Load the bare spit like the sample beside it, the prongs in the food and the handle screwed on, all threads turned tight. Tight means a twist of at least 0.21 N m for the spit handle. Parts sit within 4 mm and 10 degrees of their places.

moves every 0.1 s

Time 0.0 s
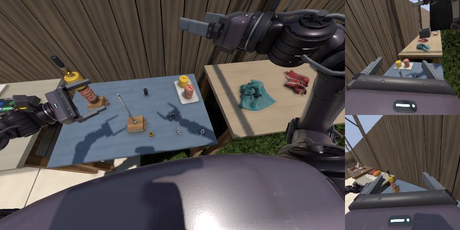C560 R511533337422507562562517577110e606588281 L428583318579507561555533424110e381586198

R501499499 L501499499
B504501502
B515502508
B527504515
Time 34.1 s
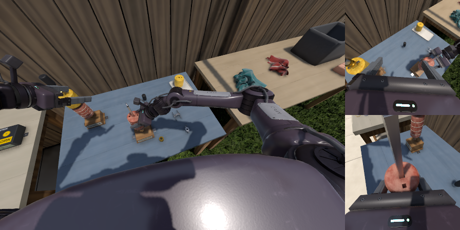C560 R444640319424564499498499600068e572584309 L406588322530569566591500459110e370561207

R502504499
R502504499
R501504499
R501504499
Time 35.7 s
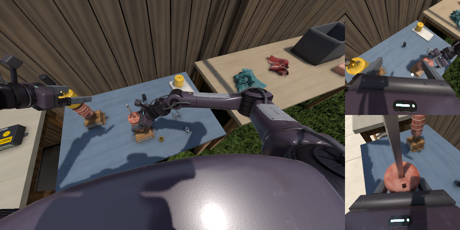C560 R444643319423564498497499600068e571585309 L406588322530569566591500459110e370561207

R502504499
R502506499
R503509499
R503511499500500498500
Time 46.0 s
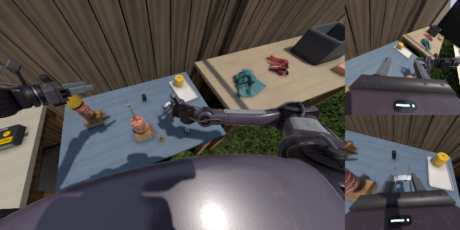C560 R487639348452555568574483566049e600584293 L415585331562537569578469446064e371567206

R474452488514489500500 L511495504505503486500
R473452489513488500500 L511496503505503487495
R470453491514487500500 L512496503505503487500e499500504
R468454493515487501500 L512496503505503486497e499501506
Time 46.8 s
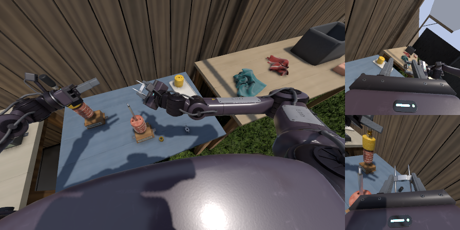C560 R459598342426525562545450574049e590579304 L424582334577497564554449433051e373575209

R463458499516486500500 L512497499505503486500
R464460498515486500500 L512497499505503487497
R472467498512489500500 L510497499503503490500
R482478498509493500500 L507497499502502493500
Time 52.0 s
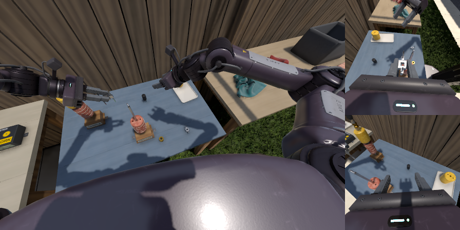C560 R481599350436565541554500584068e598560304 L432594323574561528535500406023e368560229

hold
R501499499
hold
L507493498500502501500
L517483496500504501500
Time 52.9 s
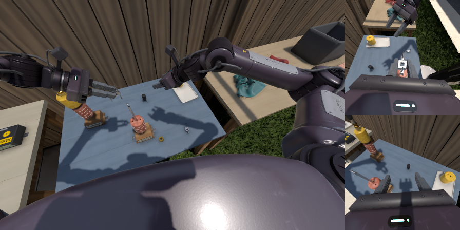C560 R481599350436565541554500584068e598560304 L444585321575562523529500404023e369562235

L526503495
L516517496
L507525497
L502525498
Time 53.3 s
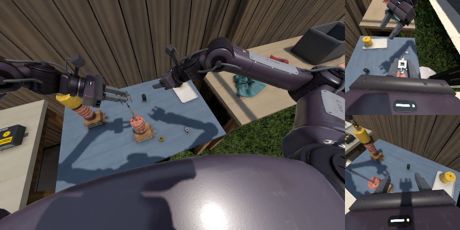C560 R481599350436565541554500584068e598560304 L452591320575562523529500404023e370564236

L500520499
L500515499
L500510499
L501504499
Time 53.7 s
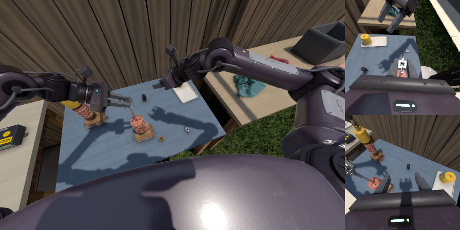C560 R481599350436565541554500584068e598560304 L452599320575561523529500404023e370566235

hold
hold
hold
hold
L500510499
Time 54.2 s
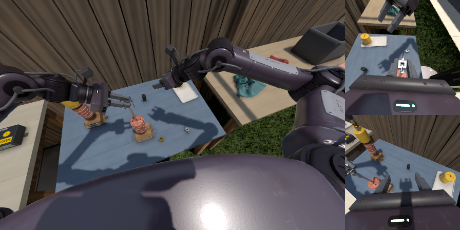C560 R481599350436565541554500584068e598560304 L452599320575561523529500404023e370566235

L500523499
L501537499
L501546499
L500548499
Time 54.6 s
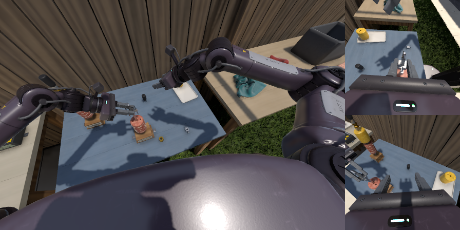C560 R481599350436565541554500584068e598560304 L452617320576561523529500404023e371570234

L500545498
L501537498
L501529498
L500520499
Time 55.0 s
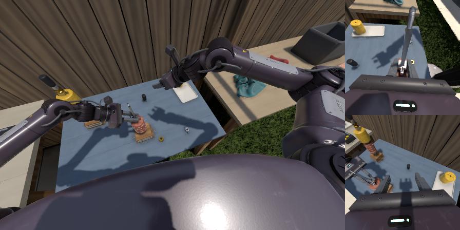C560 R481599350436565541554500584068e598560304 L452633320575561523529500404023e372575234

L500512499
L501505499
L501501499
hold
hold
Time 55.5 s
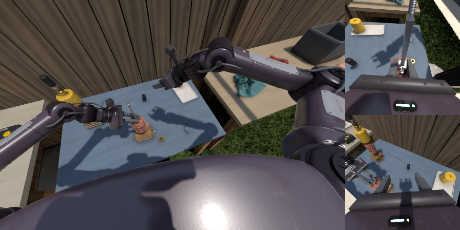C560 R481599350436565541554500584068e598560304 L452635320575561523529500404023e373576234

L501500499500500500518
hold
hold
hold
hold
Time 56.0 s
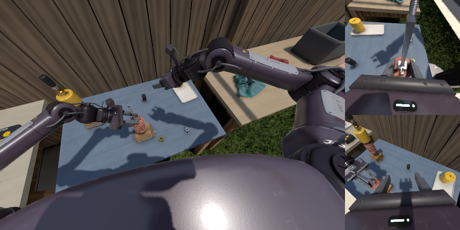C560 R481599350436565541554500584068e598560304 L452635320575562523529500404041e373576234

hold
L491495496500500500503
L475489491
L465485489500500500503
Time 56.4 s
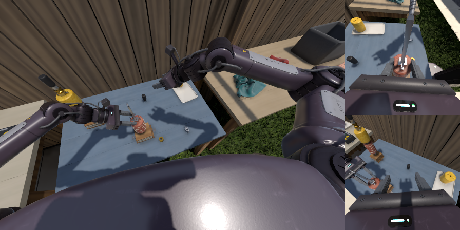C560 R481599350436565541554500584068e598560304 L447633318575562523529500404044e371573231

L464484488500498501500
L469484491500494502500
L478483494499488503500
L480484494498483503500
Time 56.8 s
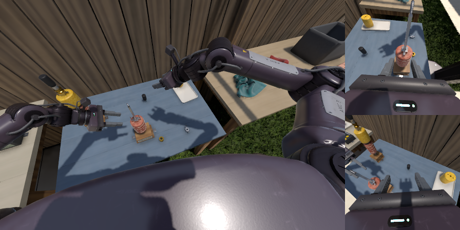C560 R481599350436565541554500584068e599560304 L433626315571564530539500408047e369562221

L474487492498480504500
L475491492498483504500
L482495493499489502500
L490498496500494501500
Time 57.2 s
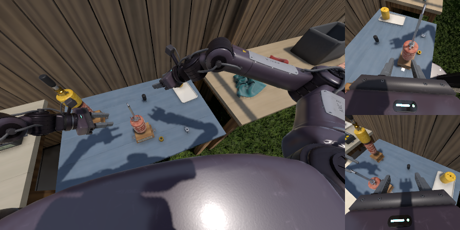C560 R481598350436565541554500584068e598560304 L423622312559568544560500420047e368548211

R501500500
hold
hold
hold
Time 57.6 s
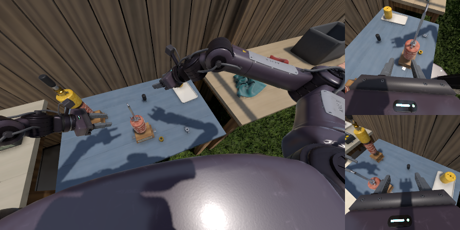C560 R481599350436565541554500584068e598560304 L422622312558568545562500421047e369546210

B503497504
B510489516
B521478533
B531469548
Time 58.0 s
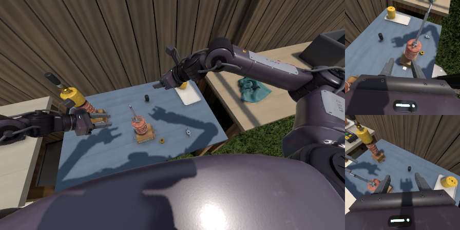C559 R482598352436565541554499584068e600560302 L423622313558568545561500421047e368547213

B537463557
B539461560
B538463558
B532469550
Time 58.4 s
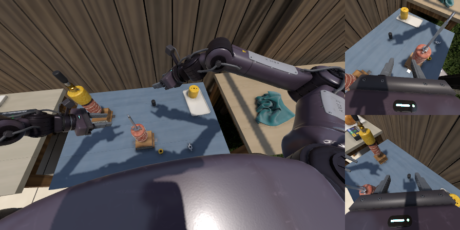C560 R481599350436565540554500584068e597560299 L422622311557568545561500421047e366547209

B523477537
B511488519
hold
hold
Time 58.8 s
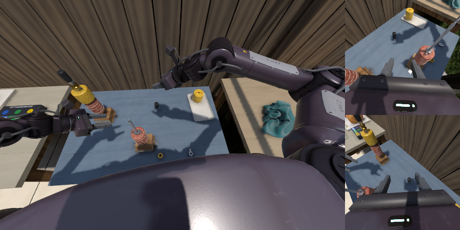C560 R481599349436565541554500584068e598560303 L422622311557568545561500421047e368546208

L499499497
hold
hold
hold
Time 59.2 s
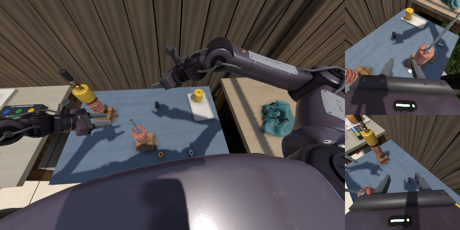C560 R481599351436565541554500584068e598560304 L422622312558568545561500421047e369547210

hold
hold
hold
hold
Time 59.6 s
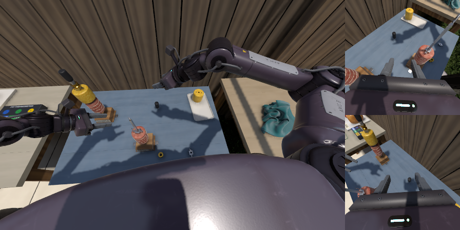C560 R481599350436565541554500584068e598560304 L422622312558568545561500421047e369546210

R518511507500499500510
R536522514500498500520
R545526516500498500500
R544525516500497500529
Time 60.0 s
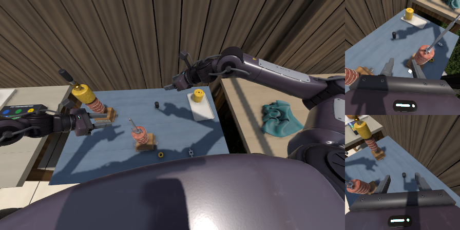C560 R496608356435566539551500586072e606562296 L422622311558568545561500421047e368546210

R541526516
R540527517500498500524
R539528516500498499500
R538529517500498499500
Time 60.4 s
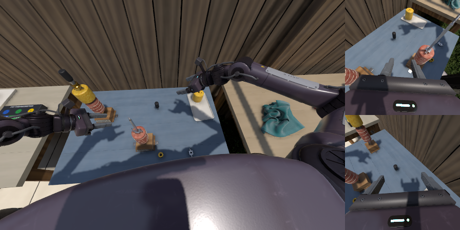C560 R513620364434566536548500588103e613562288 L422622312558568545561500421047e369546210

R536531517
R535532517500499500500
R534534517
R532534518500499500503
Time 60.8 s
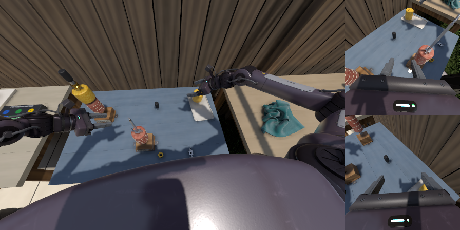C560 R528635373434566535547500589103e613565287 L422622312558568545561500421047e368546210

R531535518
R531535518
R531535518500500500500
R532535518
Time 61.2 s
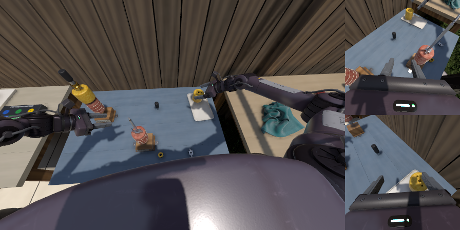C560 R542651381433566534546501589106e609570290 L422622312557568545561500421047e368546210

R532534518500500499500
R530533517500499499500
R524527513
R517518509
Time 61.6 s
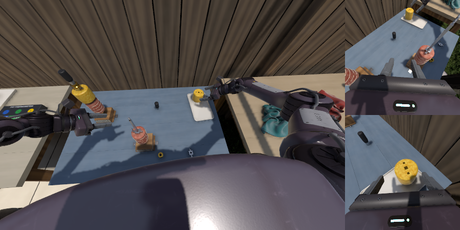C560 R553664388433566533544500590106e600576297 L422622311557568545561500421047e368546209

R510509505
R504503501
R501500500
hold
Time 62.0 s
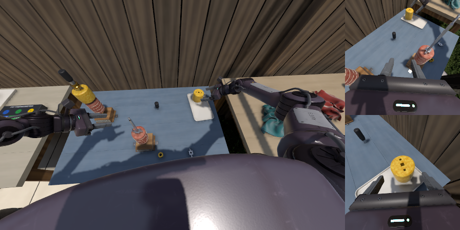C560 R555666389433567533545500589106e597578299 L422622311558568545561500421047e368546210

R500499499
hold
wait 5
R490509504500499500497
R480519509500498500500
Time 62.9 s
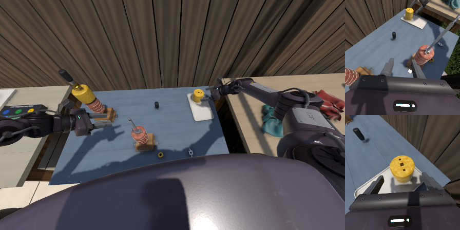C560 R554668390433567533544500590106e595579300 L422622312557568545561500421047e368546210

R476522511
R480519510501499500500
R485514506501499500497
R490509504
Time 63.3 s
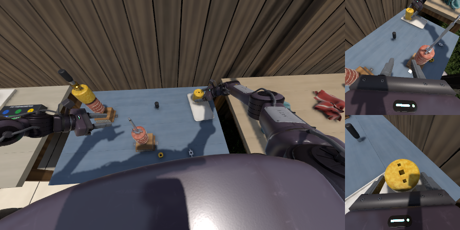C560 R545677394432566531542500591100e578586306 L422622311558568545561500421047e369546209

R496504501500500500497
hold
R500498498500501500497
hold
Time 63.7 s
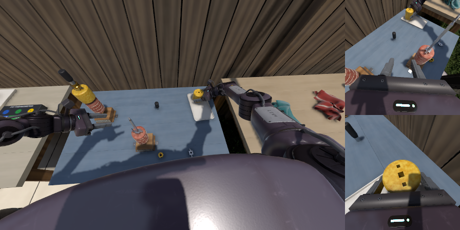C560 R544678395432566531542500591094e573587307 L422622311558568545561500421047e369546209

R501498498500500500497
hold
R499498498501500500497
hold
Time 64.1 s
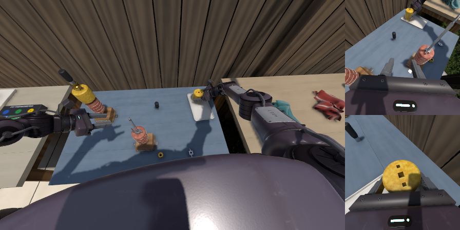C560 R544678396432566532542500591088e573587307 L422622311558568545561500421047e369546209

R501499497500500500497
hold
R499498498500500500497
hold
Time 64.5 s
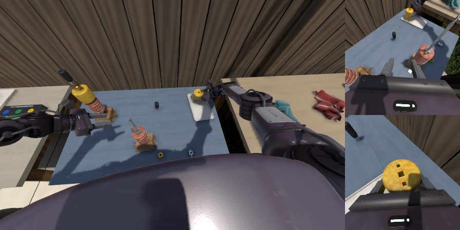C560 R544678395432566532542500591082e573588307 L422622311558568545561500421047e368546209

R500498498500500500497
hold
R500498498500500500497
hold
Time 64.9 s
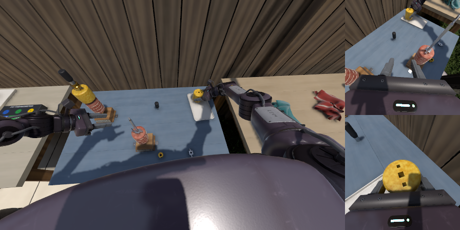C560 R544678395432566531542500591078e572588307 L422622311558568545561500421047e369546209

hold
R500498498500500500497
hold
hold
hold
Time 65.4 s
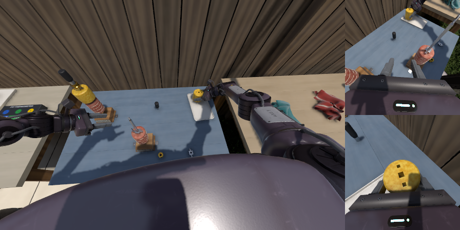C560 R544678396432567531542500591076e572588307 L422622311558568545561500421047e369546209

R500498497501500500497
R500496497
R500481497500501500500
R499464496500500500500
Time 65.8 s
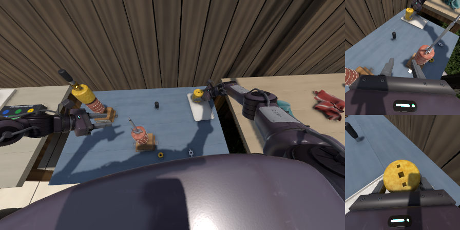C560 R543676395433567532543500590075e579585306 L422622311558568545561500421047e369546209

R494457489
R486462480500499500500
R478468472500498501500
R472473466500497501500e526495481
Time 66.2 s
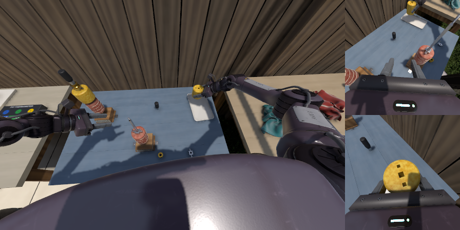C560 R538660388432567531541500591075e598576299 L422622311558568545561500421047e368546209

R469475464500497501500e521496482
R468475463500497501500
R468475462500497500500
R469476462500497500500
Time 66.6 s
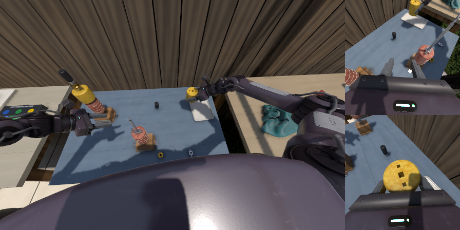C560 R524650372431567528538500593075e607574291 L422622311558568545561500421047e368546209

R470476463500497501500
R470476463500497501500
R470476463500497501500
R470476463500497500500
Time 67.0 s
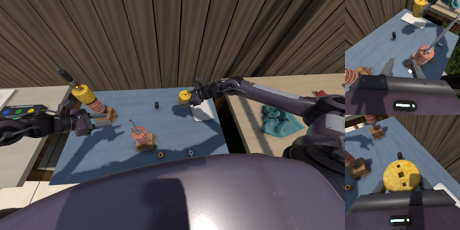C560 R511640356430567526534500594075e611571287 L422622311558568545561500421047e368546210

R470476463500496500500
R470476463500496501500
R470477463500497501500
R470476464500497500500
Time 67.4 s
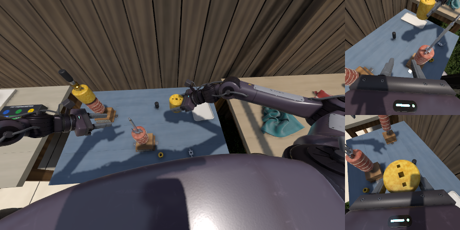C560 R498630340429567522530500596075e612570287 L422623311558568545561500421047e368546210

R470476463500496500500
R470477463500496501500
R471477463500497501500
R471476463500497500500e483502519
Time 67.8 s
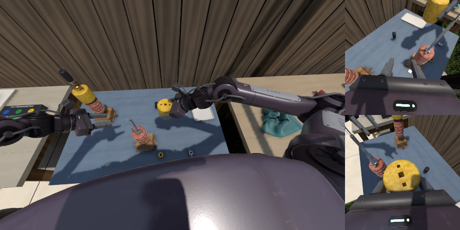C560 R484621324428566519525500597075e608572292 L422623312558568545561500421047e369546210

R471476463500496500500e479502522
R472477464500496500500e476503523
R478482471e478502519
R485487480500498501500
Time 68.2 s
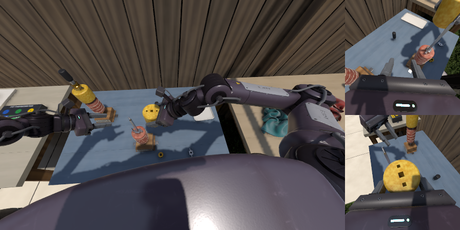C560 R473611309427567515520500598075e598572301 L422622312558568545561500421047e369546210

R493492489
R498496494
hold
R501498499
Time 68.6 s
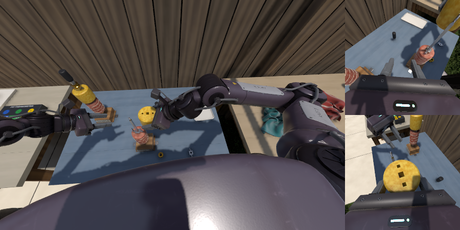C560 R470610306427566514519500598075e595573303 L422622312558568545561500421047e369546210

hold
R501498499500500500500
hold
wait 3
R502499499
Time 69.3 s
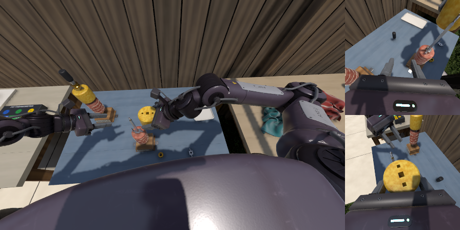C560 R470610306427567514519500598075e595573303 L422622312558568545561500421047e369546210

R503499500
hold
hold
hold
R500480498500501500500
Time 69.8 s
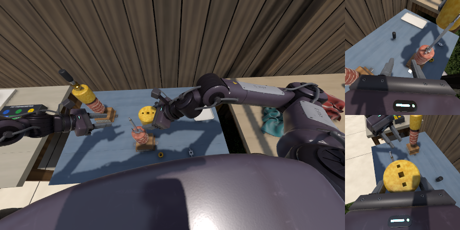C560 R470610306427567514519500598075e596573303 L422622312558568545561500421047e369546210

R498461498500502500500
R496454499500502500500
R493458498500502500500
R484471497
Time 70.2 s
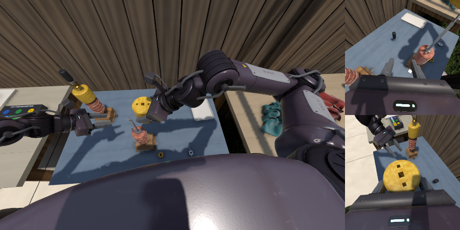C560 R468593306427567516522500598075e589564310 L422623312558568545561500421047e369546210

R474484495
R467492494
R466495494
R477500495
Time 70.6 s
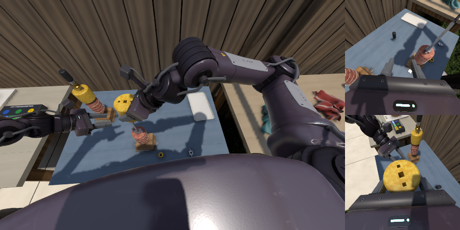C560 R454589304428567516522500598075e572561317 L422623312558568545561500421047e369546210

R490504497
R500506498
R503507499
R502508499
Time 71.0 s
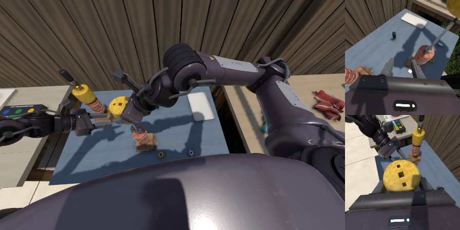C560 R452592303427567516522500597075e569563317 L422622312558568545561500421047e369546210

R501508499
R501505499
hold
hold
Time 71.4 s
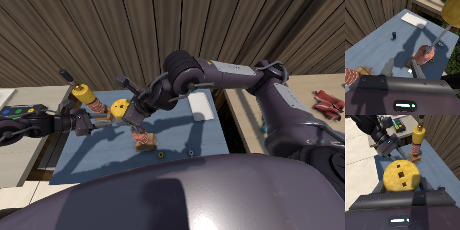C560 R451595303427567516522500597075e570565317 L422623312558568545561500421047e369546210

hold
hold
R501508499
R501520499
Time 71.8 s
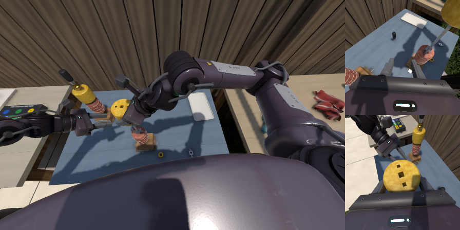C560 R451596303427567516522500598075e570566317 L422622312558568545561500421047e369546210

R502533499e509519493
R502541499e511524490
R502542499e511525488
R502539499e510521489
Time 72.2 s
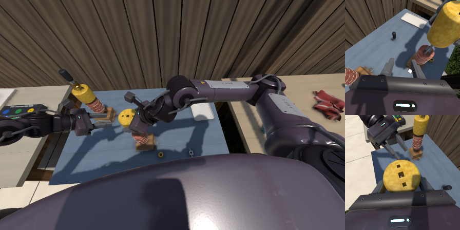C560 R451613304428567516522500597075e574575312 L422622312558568545561500421047e369546210

R502533498
R502526499 L501499499
R502517499
R501510499
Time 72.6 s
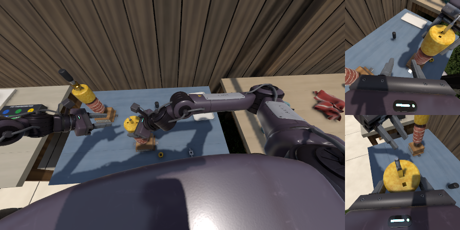C560 R451625304427567516522500597075e577581309 L422622312558568545561500421047e369546210

R501504499
hold
hold
R501499499
hold
